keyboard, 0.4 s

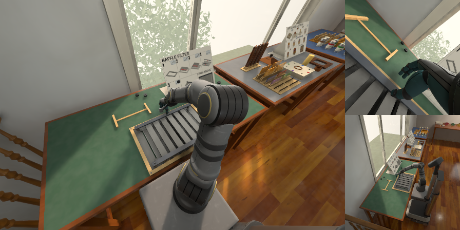R -47 572 528, 0 100 0, -50 0 87, 40, tips 12 13 105, 20 65 106, 6 66 105. Base. Camera 651, 0 76 65, 100 0 0

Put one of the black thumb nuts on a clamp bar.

B 0 -58 0.0
